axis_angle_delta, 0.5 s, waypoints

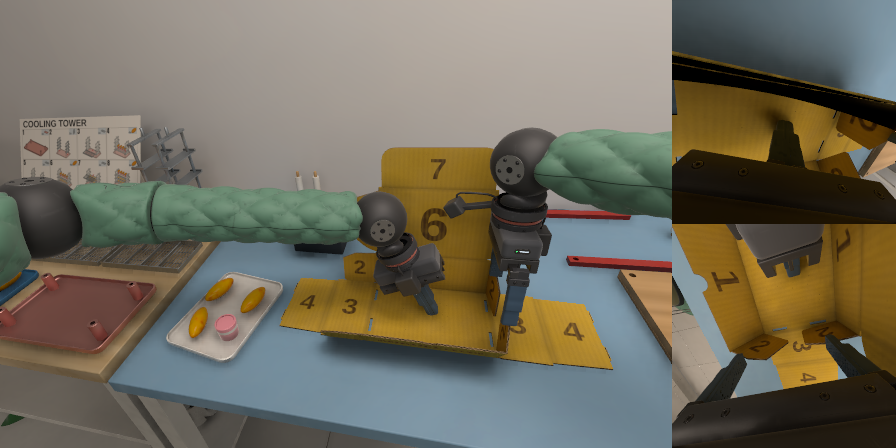R 757 -236 896, -12 0 -99, 99 8 -12, 110. L 778 -130 815, 4 -43 -90, 8 -90 43, 0. Camera 304 -144 1310, 78 30 -55, 30 -95 -9

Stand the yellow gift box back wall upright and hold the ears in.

right position: 0.5 -0.1 -0.5; rotation: 0.00 -1.00 -0.01 3.8
left position: -0.2 -0.1 -1.7; rotation: 0.82 0.58 -0.06 0.8
